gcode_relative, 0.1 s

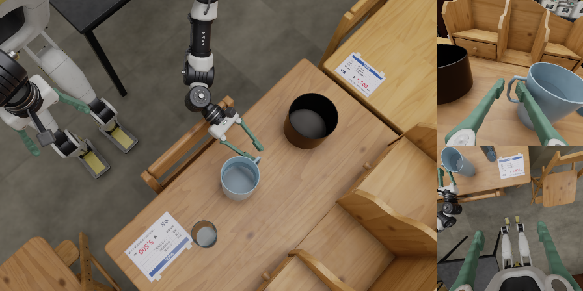R 433 -23 500, 0 0 -100, 0 -100 0, 124. L 727 343 121, 94 9 -33, 9 -100 -2, 27. Camera 882 36 1278, -21 20 -96, 70 71 -1

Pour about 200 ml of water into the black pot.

T2 G91 G1 X6.6 Y0.2 Z-2.5
